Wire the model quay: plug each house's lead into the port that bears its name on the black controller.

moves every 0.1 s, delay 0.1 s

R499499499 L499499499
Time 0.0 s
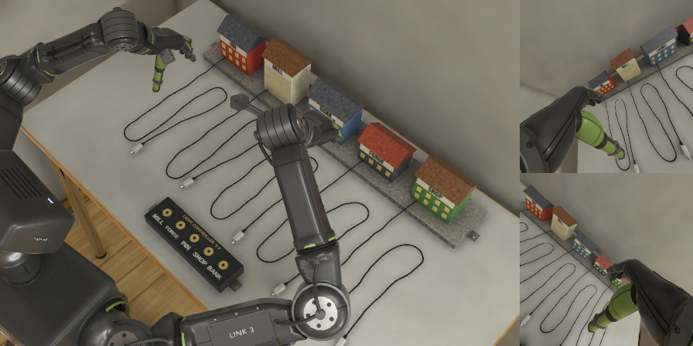C556 R520749433500600500560500580096t515488623i521606624m504606625r487607622l472604602e523741350 L451766502500600500439500421096t515512623i521394624m504394625r487393622l472396602e368754485

R499496499 L499496499
R499490499e500491501 L499490499e501491500
R499482500e500483500 L499482500e500483500
R499476500e500478501 L499475500e501478500
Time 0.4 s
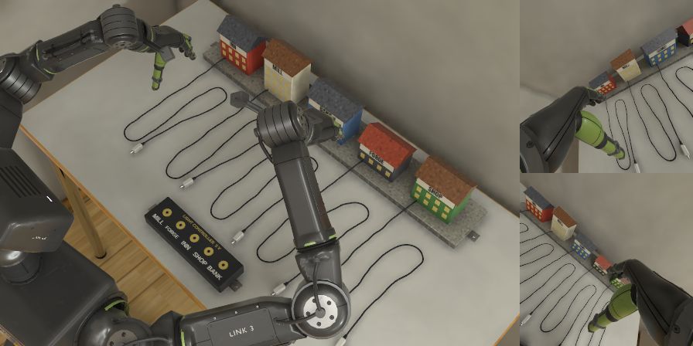C556 R520746433500600500560500580096t515488623i521606624m504606625r487607622l472604602e523740351 L451763502500600500439500421096t515512623i521394624m504394625r487393622l472396602e368753485

R499473499e499477502 L499473499e502476500
R499474499e499477502 L499474499e501477500
R499478499e500480501 L499479499e500480500
R499480499e500480500 L499480500e500481500
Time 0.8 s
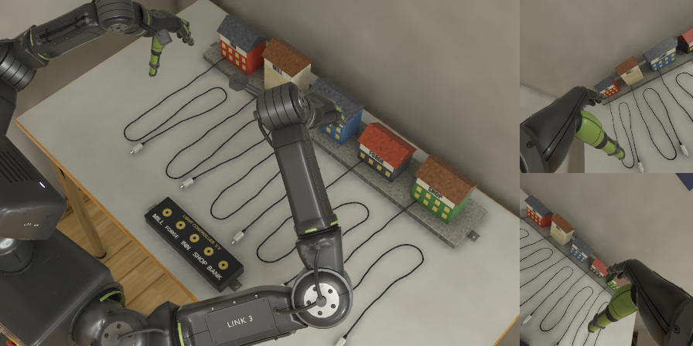C556 R520736433500600500560500580096t515488623i521606624m504606625r487607622l472604602e522730351 L451752502500600500439500421096t515512623i521394624m504394625r487393622l472396602e368743485

R499481499e500481500 L499481500e500482500
R499485499e501484499 L499486499e499484500
Re501491499 L499493499
hold
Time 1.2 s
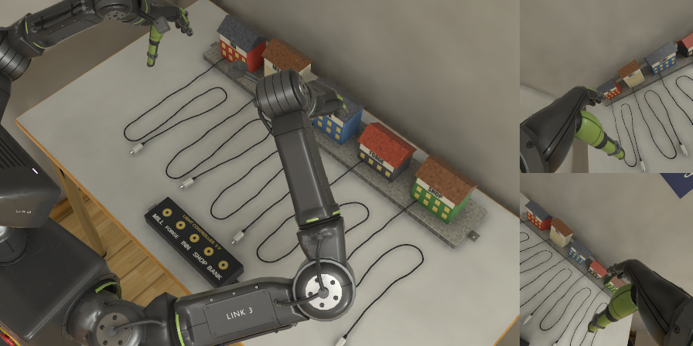C556 R520729433500600500560500580096t515488623i521606624m504606625r487607622l472604602e522721351 L451746502500600500439500421096t515512623i521394624m504394625r487393622l472396602e368735485

hold
L499498499
hold
B500499499
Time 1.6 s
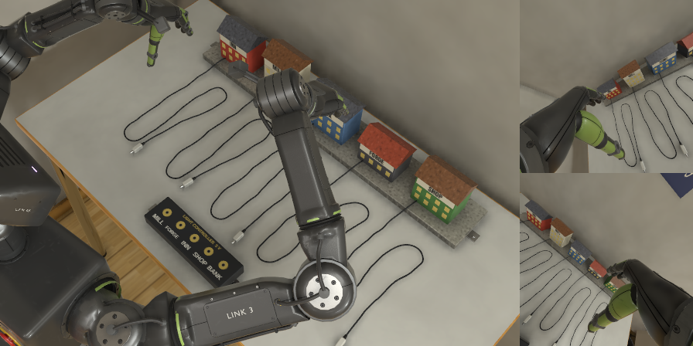C556 R520729433500600500560500580096t515488623i521606624m504606625r487607622l472604602e523721350 L451746502500600500439500421096t515512623i521394624m504394625r487393622l472396602e368734485

B501492496
B502479491
B504466486
B505456481
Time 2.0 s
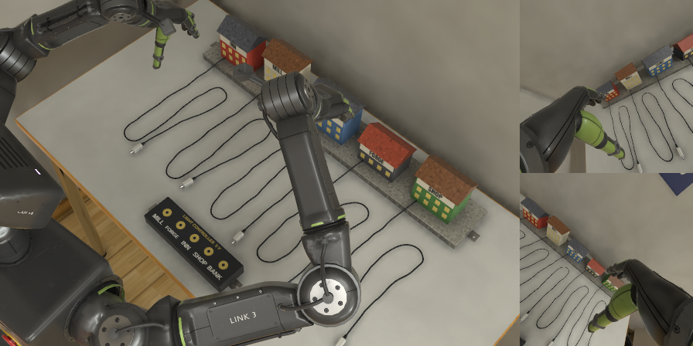C556 R524729429501600500562500579096t515488623i521606624m504606625r487607622l472604602e526721347 L456746499501600499438500422096t515512623i521394624m504394625r487393622l472396602e373734483

B505449478
B505446477
B505447477
B504452479
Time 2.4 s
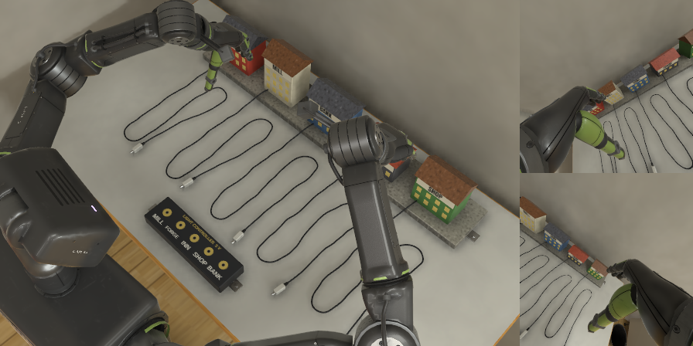C556 R549729407500600500567500574096t515488623i521606624m504606625r487607622l472604602e542721327 L486746481500600500433500426096t515512623i521394624m504394625r487393622l472396602e398734473

B503462483
B503474489
B502487494
hold
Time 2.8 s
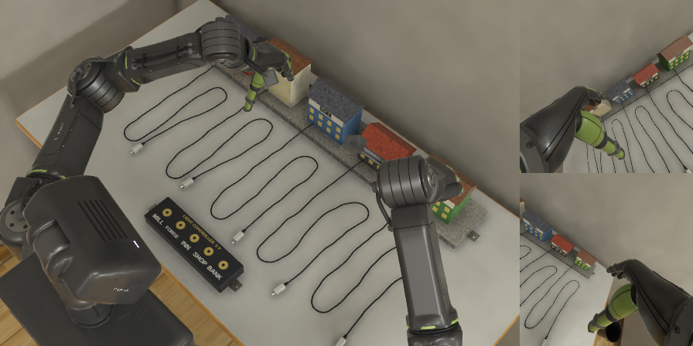C556 R564729392500600501570500571096t515488623i521606624m504606625r487607622l472604602e555721311 L504745469500600500430500429096t515512623i521394624m504394625r487393622l472396602e418734464

hold
hold
hold
hold
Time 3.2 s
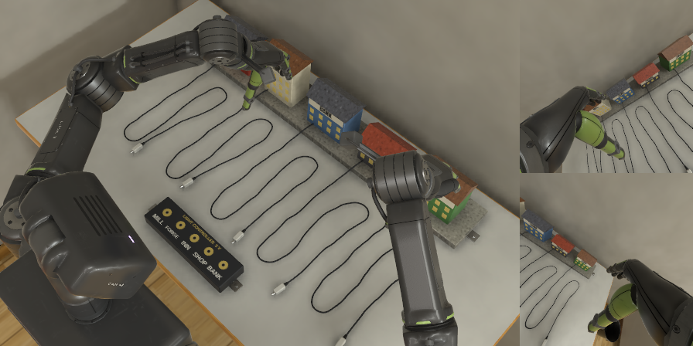C556 R562729393500600500570500571096t515488623i521606624m504606625r487607622l472604602e555721310 L503746470500600500430500429096t515512623i521394624m504394625r487393622l472396602e419734463

hold
hold
hold
hold
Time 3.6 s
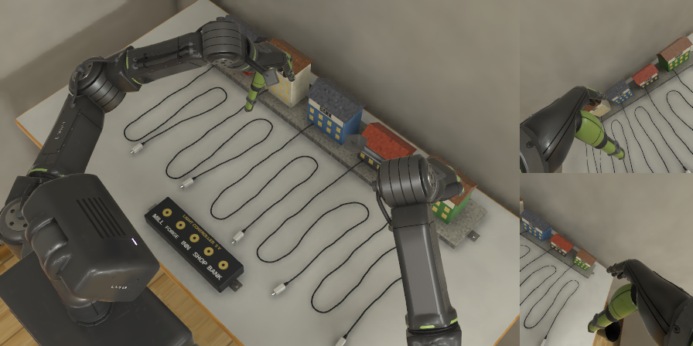C556 R563729392500600500570500571096t515488623i521606624m504606625r487607622l472604602e555721310 L504746469500600500429500429096t515512623i521394624m504394625r487393622l472396602e420734463

hold
Lm500503500
Li498500500m500520498r500513502l500503502
Li496500500m500547483r500546492l502524507
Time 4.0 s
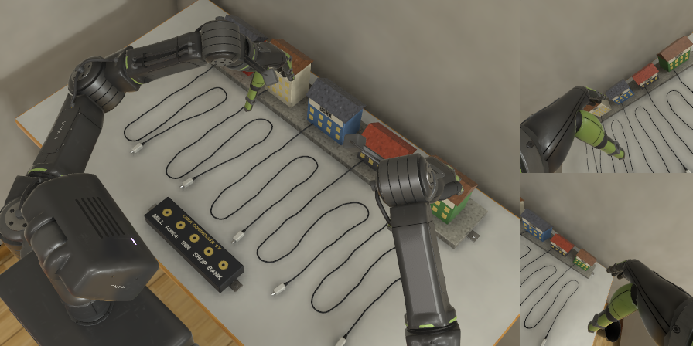C556 R563729392500600500570500571096t515488623i521606624m504606625r487607622l472604602e555721310 L504746469500600500429500429096t515512623i521394624m504396625r487394622l472396602e419734463

Li495500500m502555459r502561468l506556494
Lm502537455r503548450l507560465
Li498500500m502514469r502519456l504536454
Lr501503477l501507468
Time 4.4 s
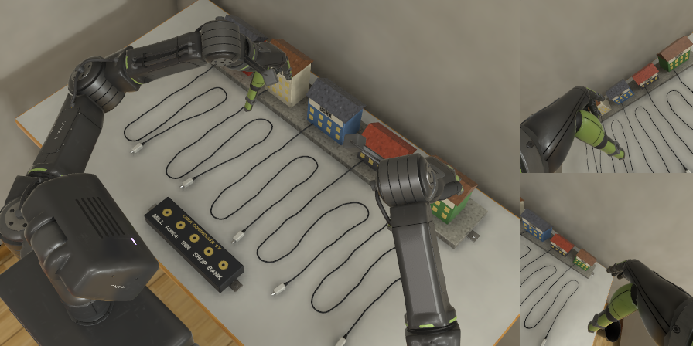C556 R563729392500600500570500571096t515488623i521606624m504606625r487607622l472604602e555721310 L504746469500600500429500429072t515512623i516396624m506455582r490460581l479460583e419734463

Lm500501496l500499487
Lr500500498
Rm500497500 Lr500500498l501500498
Ri498500500m500480498r500487501l500497502 Ll501500498
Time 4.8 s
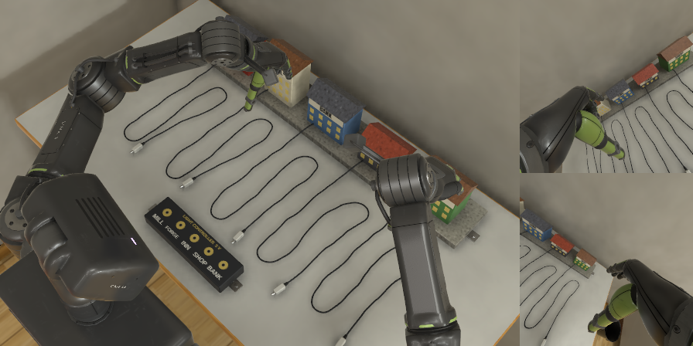C556 R563729392500600500570500571096t515488623i521606624m504606625r487607622l472604602e555721310 L504746469500600500429500429072t515512623i515394624m506457574r490460567l478461561e419734463

Ri496500500m500453483r500460494l502476507
Ri495500500m502445459r502440468l506444494 Ll500500499
Rm503462455r503451451l507440465
Ri498500500m502486469r503477455l504464454
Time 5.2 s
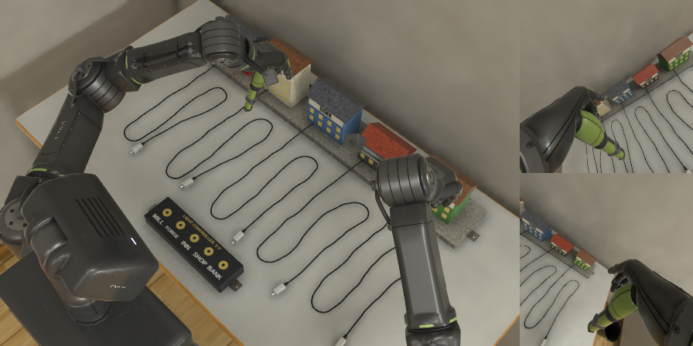C556 R563729392500600500570500571075t515488623i517605624m505550596r488551602l476559604e555721310 L504746469500600500429500429072t515512623i515394624m506457574r490460566l479461560e419734463

Rl501493468
Rm500500496r500500492l500501487
Rt500502501i500498501r500501497l501501495 Lt500498501i500502501
Rt500512501i500489501 L496501501500503500500t500488502i500511502
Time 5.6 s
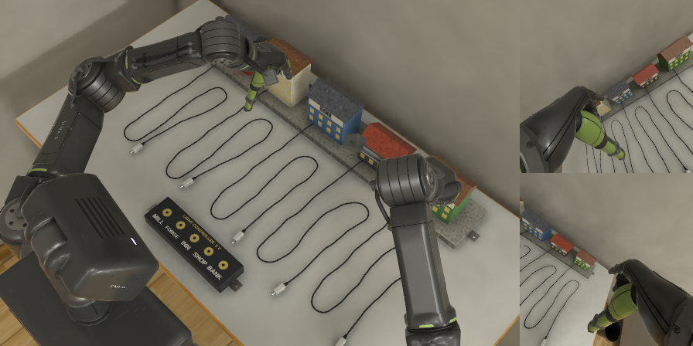C556 R563729392500600500570500571072t515488623i515605624m506544575r490540568l478539562e555721310 L504746469500600500429500429072t515512623i515395624m506457574r490460566l479461560e419734463

R500499499i500488501r500500499 L491504503500508500500t500488501i500512501
Rt500513501i500487500 L484507506501512500500t500487501i500510500
Ri500488500 L479510509501516500500i500506499
Rt500506499i500487500 L477513510500518500500i500509499
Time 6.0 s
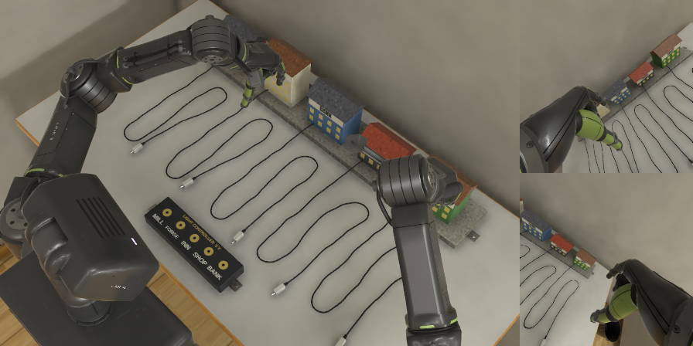C556 R564729392500600500570500571049t515502625i515590625m506544574r490540566l479539560e555721309 L499748471500600501421501439049t515497627i515409626m506457574r490460566l479461560e415736464

Rt500509499i500487500 L476516511500518500500t500498498i500511500
Rt500510500i500488500 L475517511500518500500t500493499i500511500
Rt500510500i500488500 L475518511500518500500t500491500i500512500
Rt500510500i500490500 L475519511500517500500t500489500i500512500
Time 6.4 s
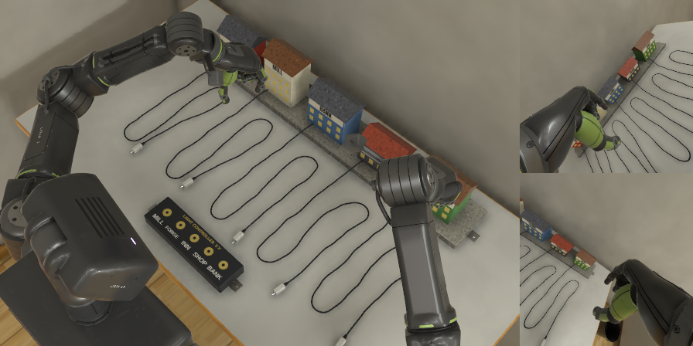C556 R563729392500600500570500571031t515512625i515573625m506544574r490540566l479539560e555721309 L489756477500600501407501463037t515491624i515422626m506457574r490460566l479461560e401743466

Rt500509500i500495500 L475520511500517500500t500490500i500511500
Rt500510500i500497500 L476520511500518500500t500491500i500506500
Rt500504499i500493499l500500499 L476521511500518500500t500490500i500504500
Rt500501500i500499500 L476522510500518500500t500499499i500504499
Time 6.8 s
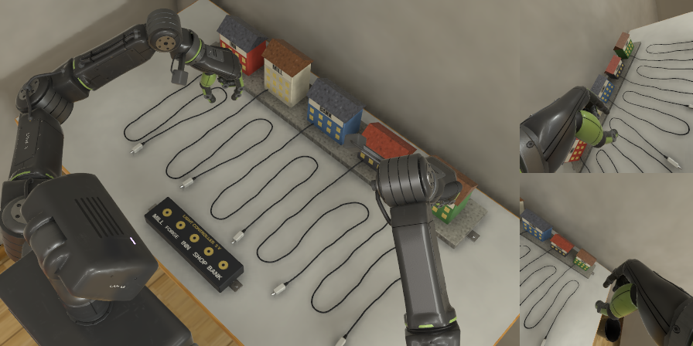C556 R563729392500600500570500571016t515524625i516566625m506544574r490540566l479539560e555721310 L479765482500600502401501489019t515479625i516433626m506457574r490460566l479461560e390748465

Rt500508498i500493498 L477523509501518500500t501487497i502515496m500500498r500500499l500500498
Rt502523494i503481493m500500497r500500497l500500498 L478523509501518500500t500497500i500501500m500499500r500500501l500499500
Rt500501500i500502500m499500500r499500500l500500501 L479523509500518500500t501486497i501510497m500500499r500500499l500500499
Rt499495502i498510503m500500501r500500501l500500501 L481522509500518500500t499501501i498492502m500500501r500500501l500500501
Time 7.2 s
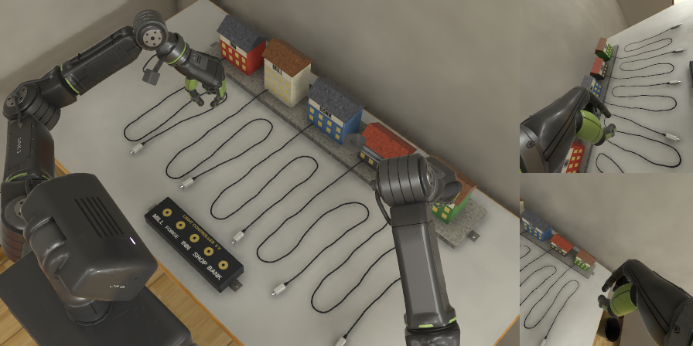C556 R563729392500600500570500571000t516538621i517551621m506544573r490540565l479539558e555721310 L469775487501600502401501516007t516471624i516441624m506456573r490460566l479461559e382752463

Ri498513504 L482522508501518500500
L484521507501518500500
L486521506501518500500
L489520504500517500500e508503502
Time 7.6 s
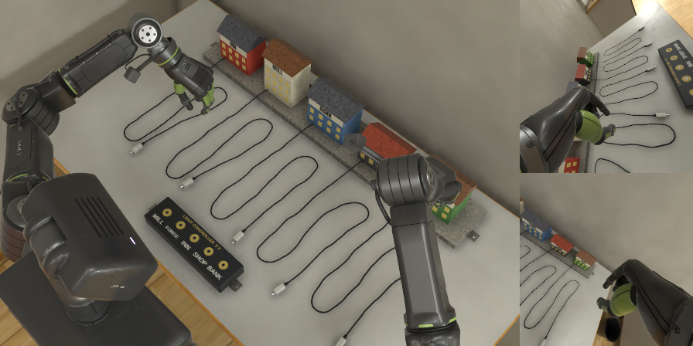C556 R563729392500600500570500571010t515529624i515565626m506544575r490540566l479539560e555721310 L462785491502600502409501542010t515471624i515436626m506457574r490460566l478461560e381755462

L490519503500518500500
L493515503501516500500
L496513501501514501500
L498509500501511501500
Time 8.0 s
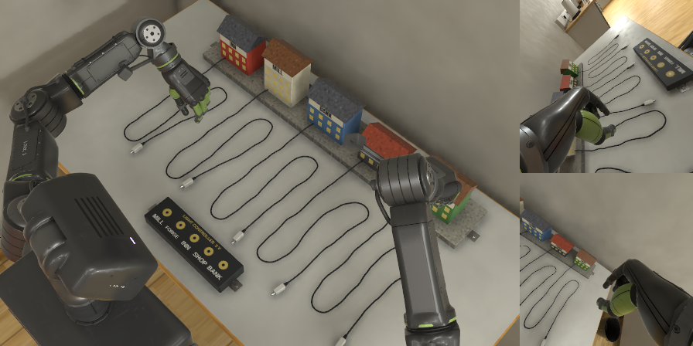C556 R563729393500600500570500571011t515528624i515565626m506544575r490540566l479539560e555721310 L458793493503600502422501563010t515471624i515435626m506457574r490460566l478461560e384757462

L499505499501508500500
L499502499500504500500
hold
hold
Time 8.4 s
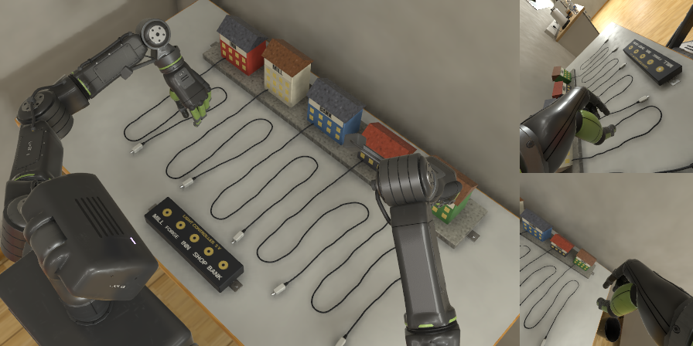C556 R563729392500600500570500571011t515528624i515565626m506544575r490540566l479539560e555721310 L458796493503600502429500571010t515471624i515435626m506457574r490460566l478461560e387758463

hold
hold
L500498499
R499499497 L500497498
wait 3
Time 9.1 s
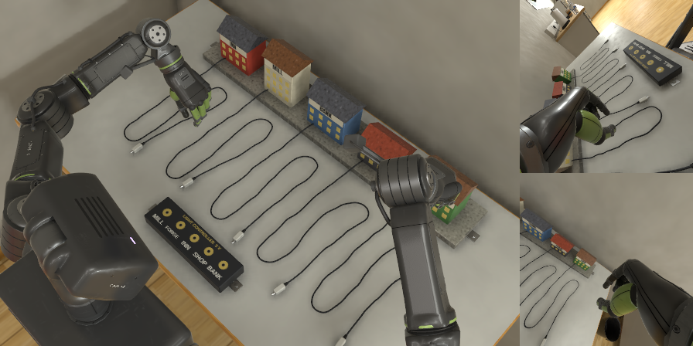C556 R563729392500600500570500571011t515528624i515565626m506544575r490540566l479539560e555721309 L458796492503600502429500571010t515471624i515435626m506457574r490460566l478461560e387758463

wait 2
R498502500500500502500
R495507502499499504500
R491513505499498506500
R488517506499498509500
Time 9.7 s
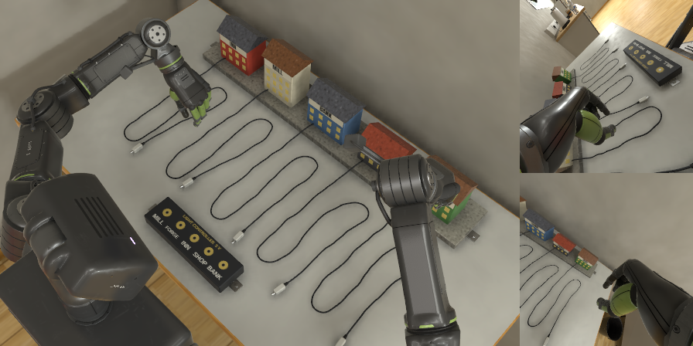C556 R562731393497600500570502572011t515528624i515565626m506544575r490540566l479539560e555722310 L458796492503600502429500571010t515471624i515435626m506457574r490460566l478461560e387758463

R484521507498498512500e501506505
R480525508497498514500e501507505
R476529509497497517500e502511507
R472532509496497520500e502513509
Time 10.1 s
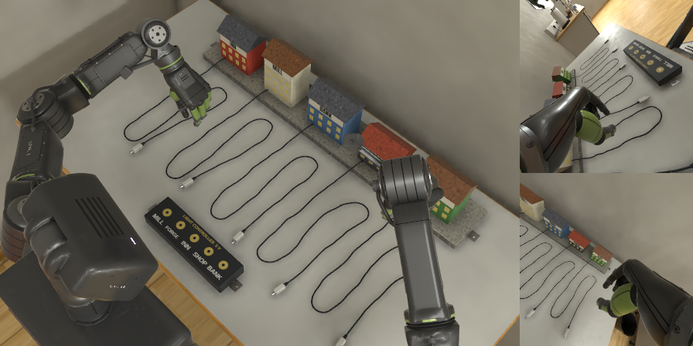C556 R555740396481598496566516574011t515528624i515565626m506544575r490540566l479539560e556725312 L458796492503600502429500571010t515471624i515435626m506457574r490460566l478461560e387758463

R468533508496499522500e502516508
R464534507495500525500e502519508
R460533506494500527500e501518511
R457531505492501530500e500520512
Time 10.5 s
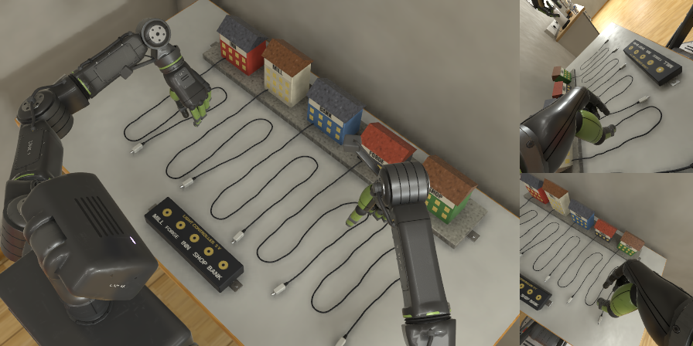C556 R540754400450586489554541573011t515528624i515565626m506544575r490540566l479539560e557731315 L458796493503600502429500571010t515471624i515435626m506457574r490460566l478461560e387758463

R454529505491503532500e500524511 Le500499500
R453523505490505534500e500524511
R452516508489507536500e498525511
R454509513488510538500e497527512
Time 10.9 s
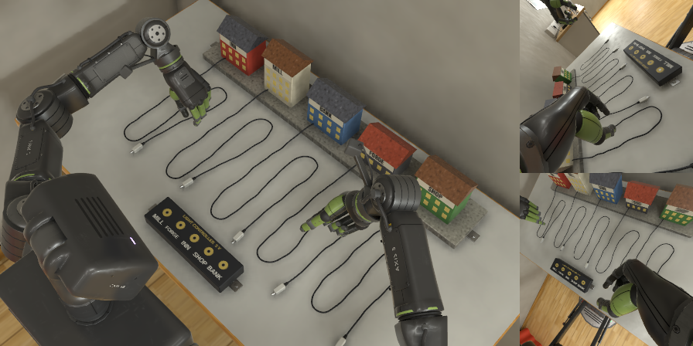C556 R519765403416551483530570565011t515528624i515565626m506544575r490540566l479539560e557741320 L458795493503600502429500571010t515471624i515435626m506457574r490460566l478461560e387758463

R457497522488514540500e495526514
R462487533486519541500e494524515
R471474544485524543500e493520517
R482469552482527544500e492519518
